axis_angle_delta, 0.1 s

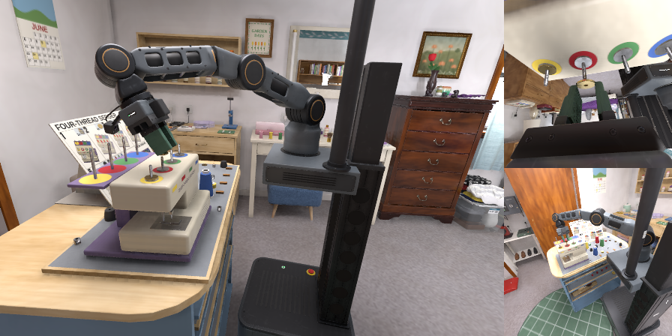R 370 472 261, -50 -8 -86, 17 -99 0, 25. Base. Camera 71 963 406, 18 -93 -33, -98 -20 5

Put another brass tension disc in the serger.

position: 0.0 0.1 -0.1; gripper: 1.5
base: 0.0 0.0 0.0
